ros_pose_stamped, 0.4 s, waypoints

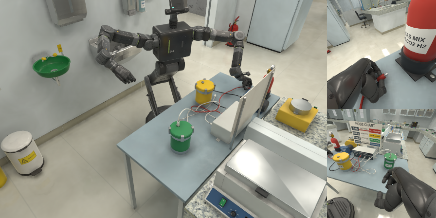R 399 -472 310, -18 49 -85, 94 34 0, 15, tips 18 26 107, 17 68 108, 6 44 75, -10 40 66, -21 39 59. L 461 485 0, 40 11 -91, 26 -97 0, 2, tips 17 -35 105, 18 -58 109, 7 -45 62, -10 -44 55, -22 -42 51. Base. Camera 1627 -799 1126, -70 31 -64, 40 91 0
right_pose: {position: {x: 0.3991, y: -0.4717, z: 0.3102}, orientation: {x: -0.552, y: -0.787, z: -0.156, w: 0.225}}
right_gripper: {position: 0.0152}
right_thumb: {thumb_x: 0.0175, thumb_y: 0.0259, thumb_z: 0.1067}
right_index: {index_x: 0.0172, index_y: 0.0685, index_z: 0.1082}
right_middle: {middle_x: 0.0064, middle_y: 0.0436, middle_z: 0.0748}
right_ring: {ring_x: -0.0098, ring_y: 0.0401, ring_z: 0.0662}
right_little: {little_x: -0.0213, little_y: 0.0390, little_z: 0.0594}
left_pose: {position: {x: 0.4612, y: 0.4846, z: 0.0000}, orientation: {x: -0.969, y: -0.129, z: -0.211, w: 0.026}}
left_gripper: {position: 0.0022}
left_thumb: {thumb_x: 0.0166, thumb_y: -0.0346, thumb_z: 0.1052}
left_index: {index_x: 0.0182, index_y: -0.0581, index_z: 0.1085}
left_middle: {middle_x: 0.0067, middle_y: -0.0455, middle_z: 0.0624}
left_ring: {ring_x: -0.0099, ring_y: -0.0435, ring_z: 0.0552}
left_little: {little_x: -0.0224, little_y: -0.0423, little_z: 0.0505}
base: {forward: 0.0000, left: 0.0000, turn_left: 0.000}

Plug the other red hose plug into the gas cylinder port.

right_pose: {position: {x: 0.3992, y: -0.4716, z: 0.3102}, orientation: {x: -0.552, y: -0.788, z: -0.156, w: 0.225}}
right_gripper: {position: 0.0153}
right_thumb: {thumb_x: 0.0174, thumb_y: 0.0261, thumb_z: 0.1066}
right_index: {index_x: 0.0172, index_y: 0.0684, index_z: 0.1082}
right_middle: {middle_x: 0.0064, middle_y: 0.0436, middle_z: 0.0747}
right_ring: {ring_x: -0.0098, ring_y: 0.0401, ring_z: 0.0660}
right_little: {little_x: -0.0207, little_y: 0.0391, little_z: 0.0591}
left_pose: {position: {x: 0.4613, y: 0.4847, z: -0.0002}, orientation: {x: -0.968, y: -0.129, z: -0.212, w: 0.027}}
left_gripper: {position: 0.0000}
left_thumb: {thumb_x: 0.0177, thumb_y: -0.0413, thumb_z: 0.1025}
left_index: {index_x: 0.0204, index_y: -0.0469, index_z: 0.1014}
left_middle: {middle_x: 0.0067, middle_y: -0.0455, middle_z: 0.0627}
left_ring: {ring_x: -0.0100, ring_y: -0.0433, ring_z: 0.0554}
left_little: {little_x: -0.0221, little_y: -0.0424, little_z: 0.0507}
